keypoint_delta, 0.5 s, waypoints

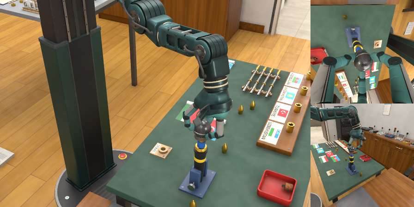R 132 646 789, -13 96 25, -45 -28 85, 45, tips 0 -28 152, 28 16 152, -28 16 152. Camera 870, 0 58 81, 100 1 0

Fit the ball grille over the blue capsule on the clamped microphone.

R501518501493495512506503487t500516493i478487490m521490491
